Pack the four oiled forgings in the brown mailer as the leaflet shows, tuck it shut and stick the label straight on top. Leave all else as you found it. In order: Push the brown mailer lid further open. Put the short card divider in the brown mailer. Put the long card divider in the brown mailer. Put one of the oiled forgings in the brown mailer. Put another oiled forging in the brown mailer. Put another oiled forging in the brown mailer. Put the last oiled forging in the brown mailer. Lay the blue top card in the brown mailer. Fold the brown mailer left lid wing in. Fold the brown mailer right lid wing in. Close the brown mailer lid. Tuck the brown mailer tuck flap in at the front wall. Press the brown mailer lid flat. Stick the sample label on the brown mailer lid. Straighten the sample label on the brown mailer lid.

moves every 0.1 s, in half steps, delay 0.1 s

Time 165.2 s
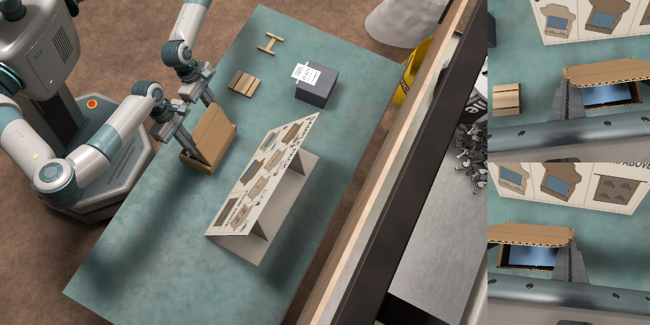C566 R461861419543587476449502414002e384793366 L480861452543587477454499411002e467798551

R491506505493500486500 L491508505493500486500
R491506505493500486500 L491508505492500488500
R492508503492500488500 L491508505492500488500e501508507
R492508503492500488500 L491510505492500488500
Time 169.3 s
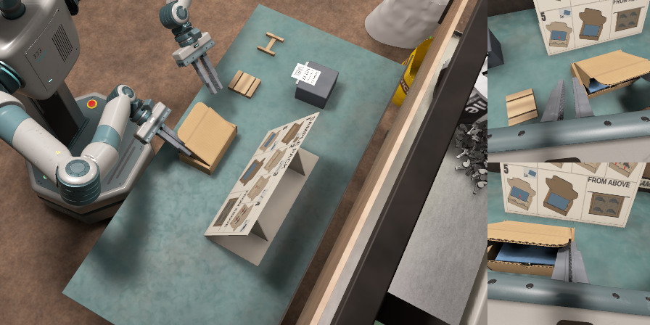C566 R457869422574553458449503414002e393804372 L480853469542572445431486429016e460793590

L547484387500542537540e536524398
L517510372498544536540e543550373
L484528368495546537540e540566358
L457542369491546537534e532582357
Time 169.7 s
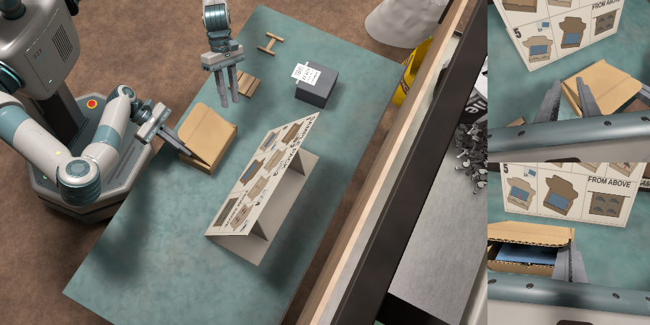C566 R457869422573554458449502414002e393804372 L489850451509579440420470448046e465795575

L441550376489544537500e522596360
L440564395488538530500
L447576419488528523500
L460578455492516514500
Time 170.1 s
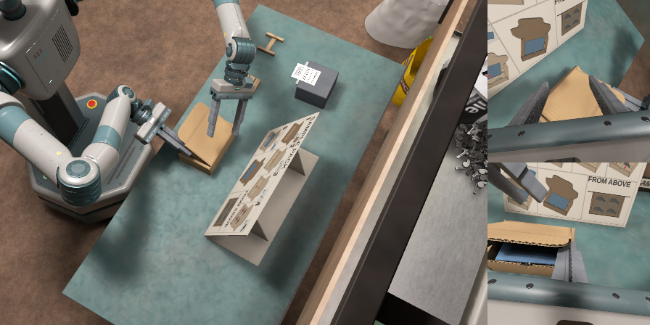C566 R457869422573554459449502414002e393804372 L481859429475575438418449472080e469810551

L472568484
L485544500
L492522503500500500500
hold
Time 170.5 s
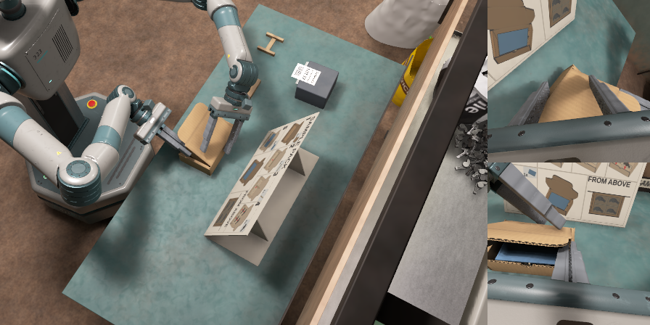C566 R457869422574554458449503414002e393804372 L476870424466570438420443480081e469821545

hold
hold
R500498500501500498514
hold
